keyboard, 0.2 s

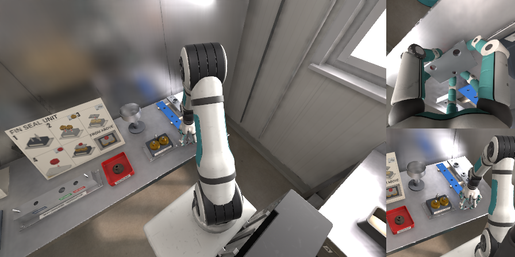R -24 790 575, 0 100 0, -56 0 83, 53, tips 0 -40 146, 56 -18 146, 14 29 144, -14 29 144, -54 -16 146. Camera 831, 0 77 63, 100 0 0

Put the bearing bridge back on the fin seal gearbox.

> a1 r39 x15 middle 1 0 0 ring -2 0 0 little 0 -1 -1
